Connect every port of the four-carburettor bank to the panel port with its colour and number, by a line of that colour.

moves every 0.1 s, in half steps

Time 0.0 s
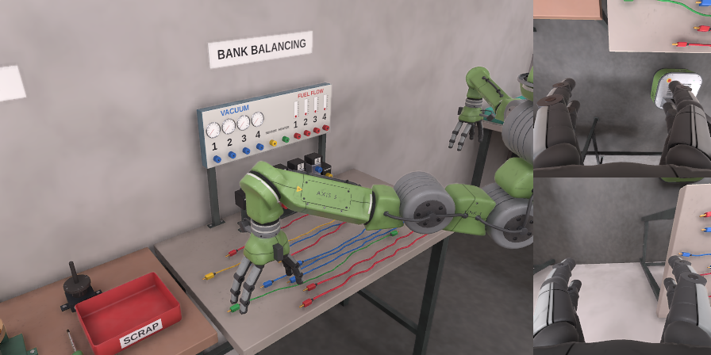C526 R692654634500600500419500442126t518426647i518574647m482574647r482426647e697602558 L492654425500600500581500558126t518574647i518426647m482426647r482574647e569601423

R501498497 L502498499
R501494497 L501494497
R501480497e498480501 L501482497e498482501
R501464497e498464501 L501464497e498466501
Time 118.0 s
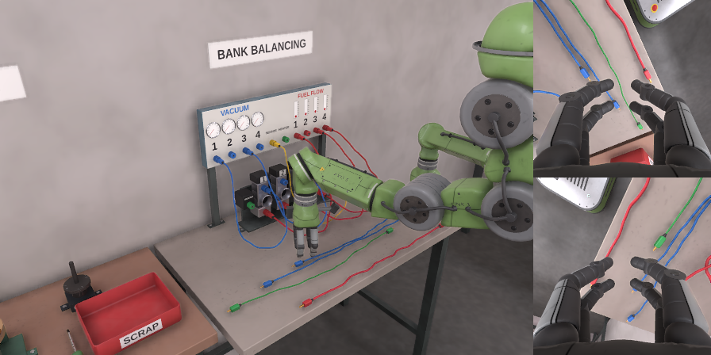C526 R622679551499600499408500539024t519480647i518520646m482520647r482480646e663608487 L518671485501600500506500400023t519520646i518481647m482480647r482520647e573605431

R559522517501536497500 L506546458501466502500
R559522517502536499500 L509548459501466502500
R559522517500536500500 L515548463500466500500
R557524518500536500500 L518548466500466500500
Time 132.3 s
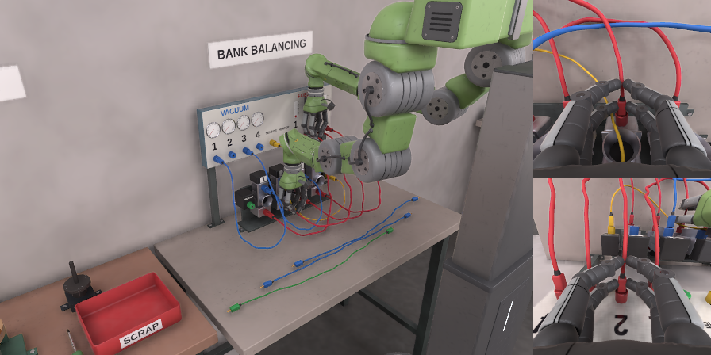C526 R539636620501600499424500435002t520496646i518513650m482511647r482488646e591580567 L515688570501600499418500443001t519508648i518491648m482489646r482512646e541609502

hold
hold
hold
R493498509501500502500i500455468m500462475r500536477 L493494511503500501500i500541471m500536477r500463476
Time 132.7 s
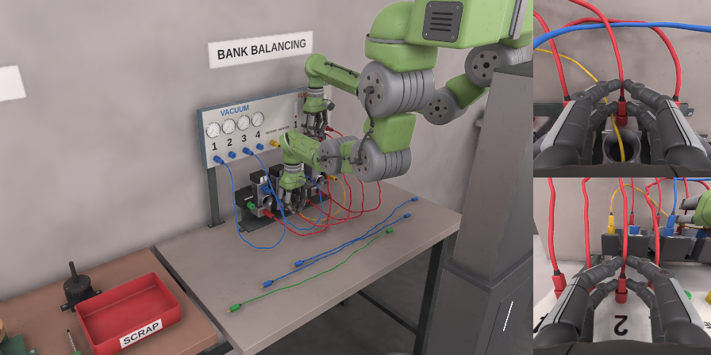C526 R539636620501600499424500435002t520496646i518513650m482511647r482488646e590580567 L515688570501600499418500443001t519508648i518491648m482489646r482512646e541609502

R500498500500498500500t499518489i500465478m500471483r500527485 L500496500501500502500t500479487i500531480m500527484r500472484
R499500498t499500497i500487491m500491495r500509496 L500498500t500497495i500509493m500508495r500491495
R499498498t499487500i500504496m500507499r500494500 L500498500t500510498i500492498m500494500r500506500
Rt499484501i500507497m500509500r500492501 Lt500511499i500488499m500491501r500508500
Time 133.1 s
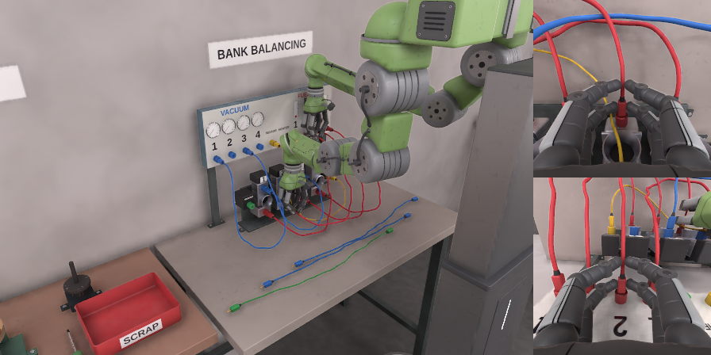C526 R539636620501600499424500435007t519489645i518512646m482513646r482485646e592581565 L515688570500600498418499443007t519512645i518490645m482486645r482514646e542609500

Rt499484502i500510499m500510501r500492501 L499492498502500499500t500512501i500487501m500491502r500508501
R504496494t499494501i500507501m500506501 L508484487t500505501i500492501m500494501
R510488486i500502500m500502500r500499500 L517470477i500498501m500498501r500502501
R516480480t500502500m500499500 L517444477t500499500m500501500
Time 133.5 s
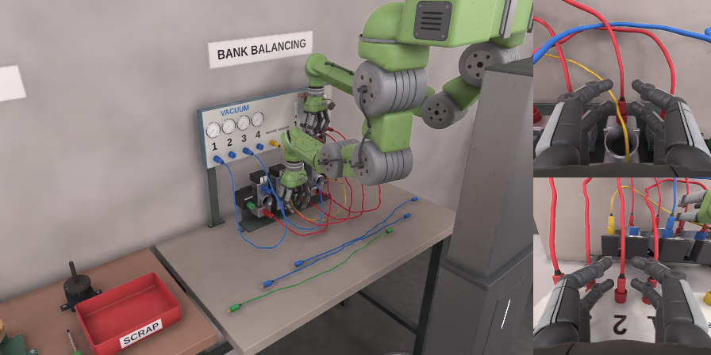C526 R539635619501600499424500435025t518479647i518520646m482520646r482479647e593581564 L517684567501600499418500443025t519520646i518479647m482479647r482521647e544609497

R517476477i500499500 L511424483m500501500r500499500
R513480483 L506432492i500501500
R506486492 L503458497
L500482500
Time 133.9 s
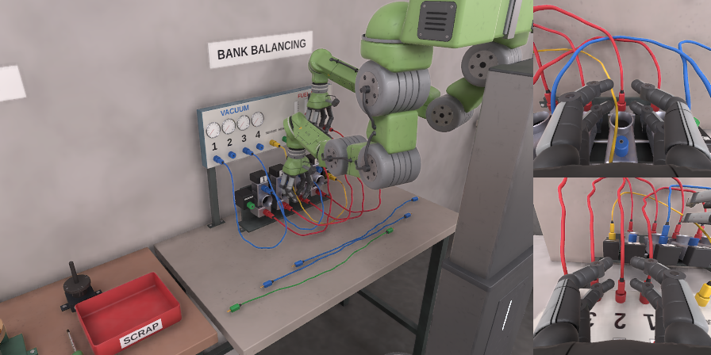C526 R542631616501600499424500435023t518480647i518519646m482519646r482480646e595580562 L518672565500600499418500443024t519520646i518480647m482480647r482520647e545606494

hold
R500498500 L500498500
hold
hold
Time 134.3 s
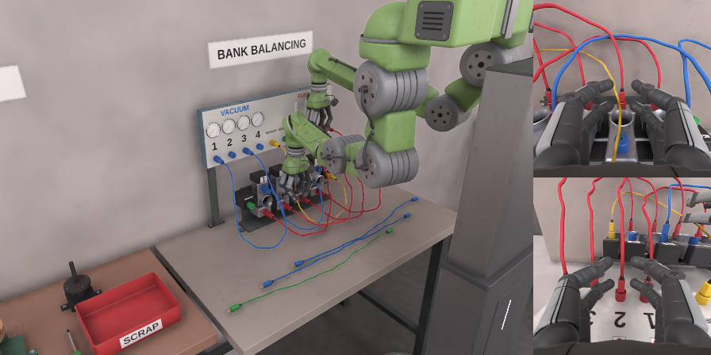C526 R541631616501600499424500435023t518480647i518519646m482519646r482480646e595580562 L518672566501600499418500443023t519520646i518480647m482480647r482520647e545605494

hold
R503496497 L501498497
L501498497
R501498497
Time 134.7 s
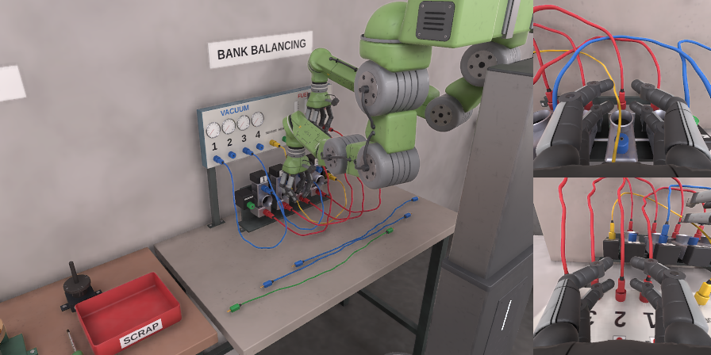C526 R542631616501600499424500435023t518480647i518519646m482519646r482480646e595580562 L518672566501600499418500443023t519520646i518480647m482480647r482520647e545605494

hold
hold
B496500500
B485500500
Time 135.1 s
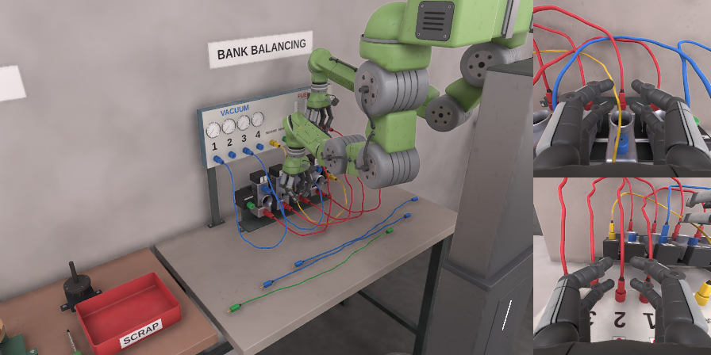C526 R542631616501600499424500435023t518480647i518519646m482519646r482480646e595580561 L518672565501600499418500443023t519520646i518480647m482480647r482520647e546605494

B469500500
B455500500
B445500500
B442501500
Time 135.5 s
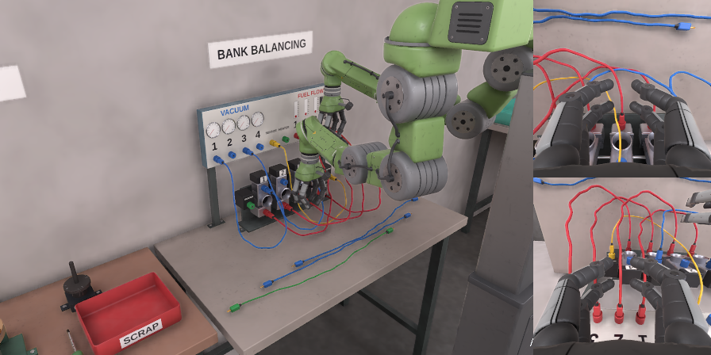C526 R554631599501600499424500435023t518480647i518519646m482519646r482480646e606580547 L530672549501600499418500443023t519520646i518480647m482480647r482520647e556605479

B446501500
B456500500
B471500500
B487500500
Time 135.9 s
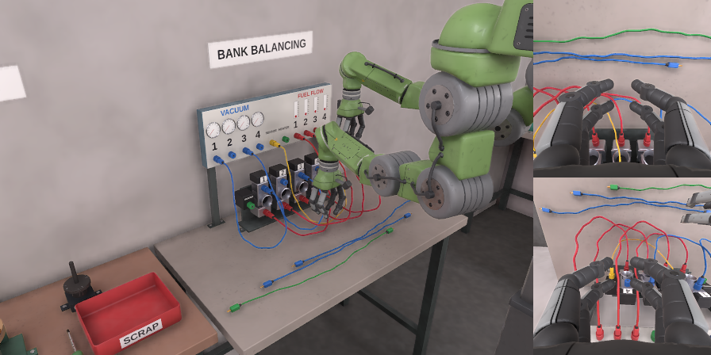C526 R565630584501600500424500435023t518480647i518519646m482519646r482480646e616580533 L540671534500600499418500443023t519520646i518480647m482480647r482520647e566605465

hold
hold
hold
R506494492
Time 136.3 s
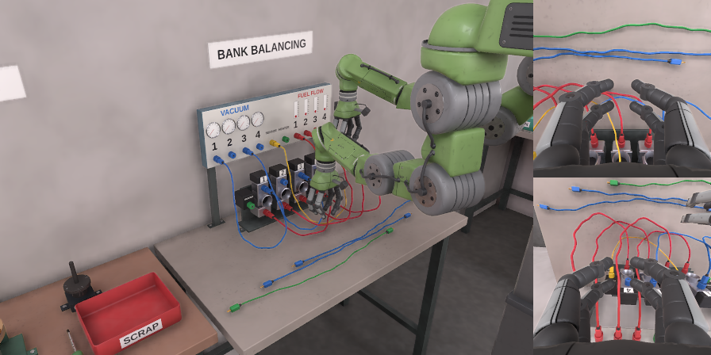C526 R562632587501600498424500435023t518480647i518519646m482519646r482480646e616580532 L539672537501600498418500443023t519520646i518480647m482480647r482520647e567605465

hold
hold
hold
hold
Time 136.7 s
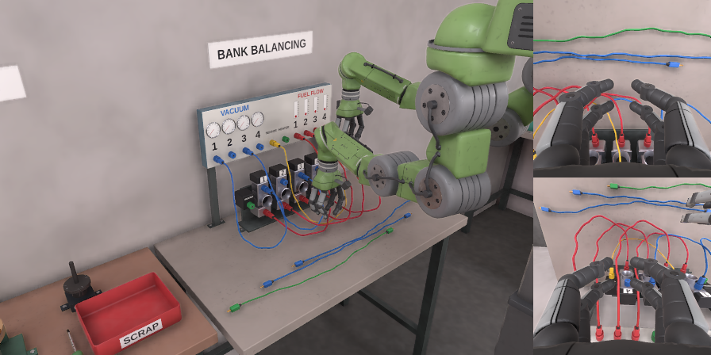C526 R564630585501600499424500435023t518480647i518519646m482519646r482480646e617580532 L540671535501600499418500443023t519520646i518480647m482480647r482520647e567605464

hold
hold
R507504491 L510498486
R513512483500502500500 L515498471500498500500
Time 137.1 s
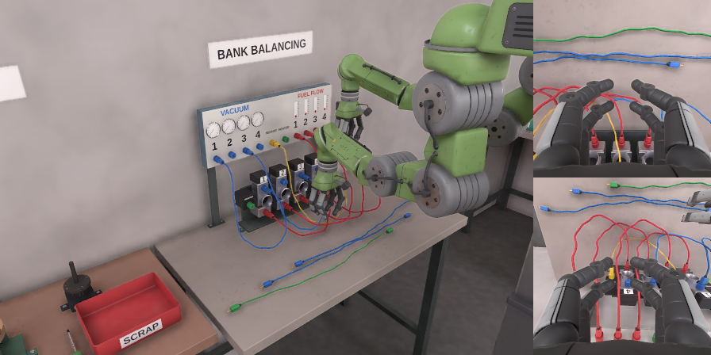C526 R564632586501600499424500435023t518480647i518519646m482519646r482480646e617580531 L540672534501600499418500443023t519520646i518480647m482480647r482520647e567605463

R520526474500510500500 L507500453500492500500
R525534470500520500500 L492504439500484500500
R529542469500528500500 L471510434500474500500
R527544469500534500500 L455512439500468500500
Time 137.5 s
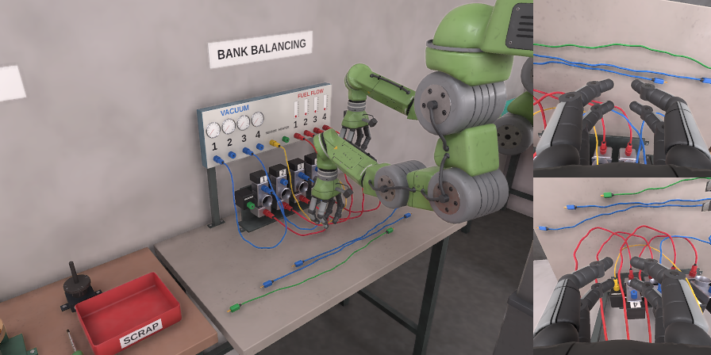C526 R569639579501600499415500448023t518480647i518519646m482519646r482480646e622586526 L537673522501600499427500432023t519520646i518480647m482480647r482520647e569607454

R527546469500538500500 L448512442500466500500
R527544469500540500500 L445512445500466500500
R529542467500540500500 L445512445498466501500
R529542467500540500500 L445510445499466503500
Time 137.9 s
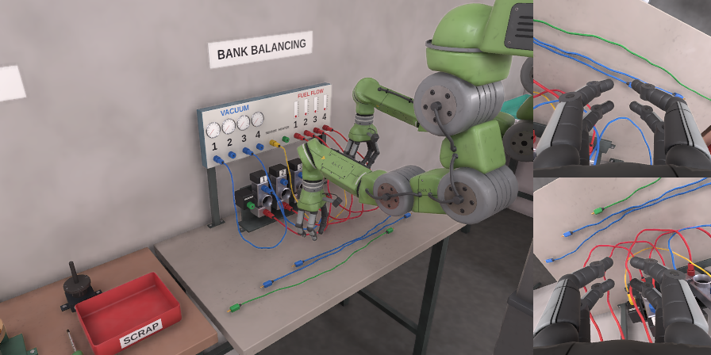C526 R575649573500600499403500475023t518480647i518519646m482519646r482480646e628592520 L525676511501600499446500416023t519520646i518480647m482480647r482520647e568608448

R529542469500538500500 L445510445499466503500
R529544469501538497500 L445510445501466502500
R529544469499538498500 L443512446501466502500
R527544469500538500500 L442512448501466502500
